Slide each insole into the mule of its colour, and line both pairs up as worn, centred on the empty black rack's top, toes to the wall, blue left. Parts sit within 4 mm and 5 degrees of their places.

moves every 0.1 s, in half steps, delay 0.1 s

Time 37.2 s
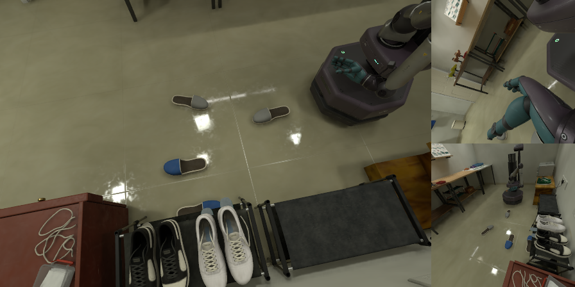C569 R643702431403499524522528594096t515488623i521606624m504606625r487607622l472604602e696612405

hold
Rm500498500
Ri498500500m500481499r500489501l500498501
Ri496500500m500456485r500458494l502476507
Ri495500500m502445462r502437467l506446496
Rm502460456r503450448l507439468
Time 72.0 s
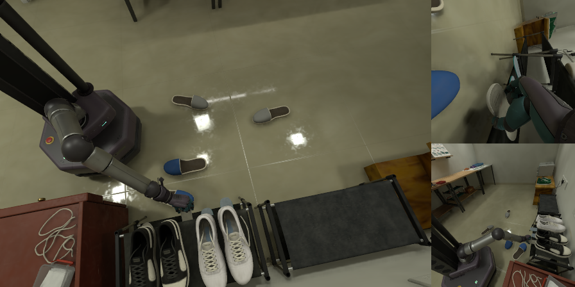C569 R454783268514581443597499522036t515511624i515580625m506544572r490540564l479539558e371672315

R497492508i502485498m500500497r500500497l501501497
R494484519m500500497
R490468553t501516499m500500497r500500497l500500498
R483454582m500500497l500500498
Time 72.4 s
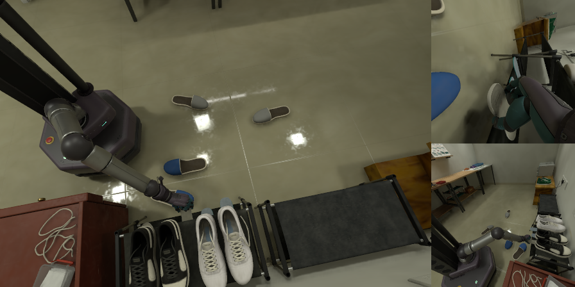C569 R453782270514581443597499522036t515511624i515580625m506544568r490540561l479540555e371671316

R479450592m500500497r500501497l500500498
R479454580500502500500
R483460568m500501498l500501498
R486462563
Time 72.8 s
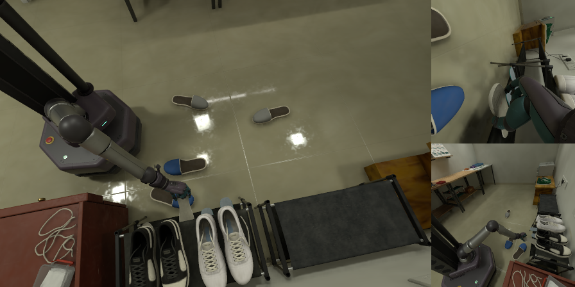C569 R450774284514581443598499522036t515511625i515580625m506544565r490541558l479540553e374659329

R486462563m500501498r500501499
R485460560
R485460560
R486458565r499501499l500501499
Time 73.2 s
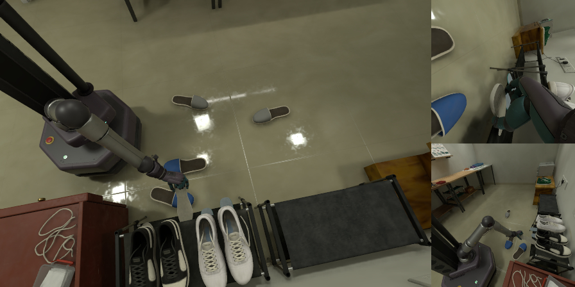C569 R448768295514581443598499522037t515511625i515580625m506545563r490542557l478541551e375651339

R481452578
R479446590
R483458568
R491476537
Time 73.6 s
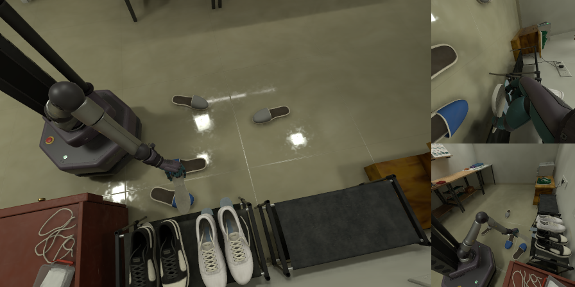C569 R445760309514581443598499522036t515511625i515580625m506545562r490543556l478542550e372642351

hold
hold
hold
B499500501
